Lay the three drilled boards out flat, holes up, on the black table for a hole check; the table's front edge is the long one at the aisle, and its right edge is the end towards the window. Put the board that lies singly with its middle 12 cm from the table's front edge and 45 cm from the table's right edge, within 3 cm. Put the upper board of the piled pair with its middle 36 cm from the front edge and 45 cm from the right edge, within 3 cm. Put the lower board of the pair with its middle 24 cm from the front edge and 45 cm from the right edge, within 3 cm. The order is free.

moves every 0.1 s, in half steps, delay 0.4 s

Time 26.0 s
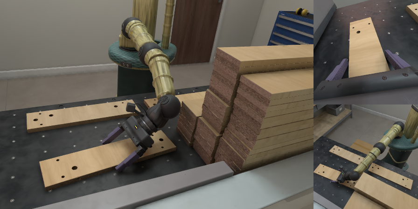C531 R477630392430559460451501587110e502585490

R513474512500482500500
R515480513502476500500
R518482519502472500500
R523486526500466500500
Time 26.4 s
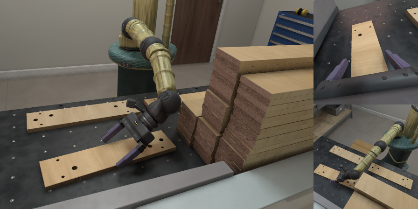C531 R478625392431559458449501586110e504577490

R524490530502464500500
R525494532502464500500e544426557
R525498532502462500500e556446558
R529502533502462502500e570470557
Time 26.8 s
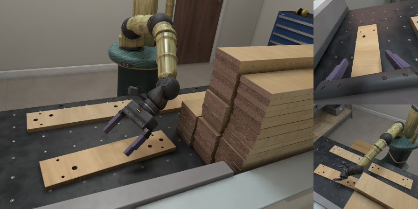C531 R481619396439559447435501576110e509555497

R524504530502466500500
R522506528502470500500e603532557
R526502528502470500500
R532498528500466500500
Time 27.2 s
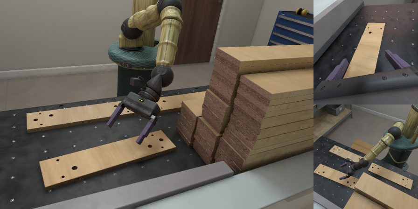C531 R486617404456559432416501555110e518541507

R531500531500464500500
R531502533500462500500
R531504535500462500500
R534506536500462500500
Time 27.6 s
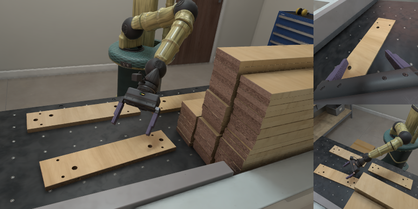C531 R491617410472560425406501535110e536547516

R534506536502462500500
R534506536502464500500e509492515
R534504538502464500500e507492513
R536506540502462500500
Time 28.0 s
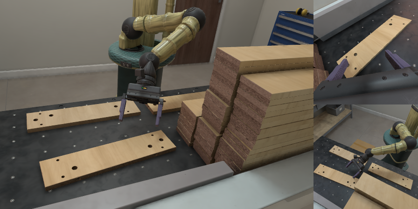C531 R497616418494559420400501508110e545553522

R534506540502462498500
R534506540502462498500
R534506540502462500500e496486503
R535506542502462500500e498490502
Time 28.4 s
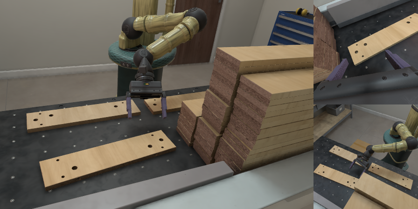C531 R504616427516559421402500480110e546554523

R535506542502462500500e496488503
R535504542502462500500e496488503
R537504542502462500500e496488503
R537506542502462500500e496488503
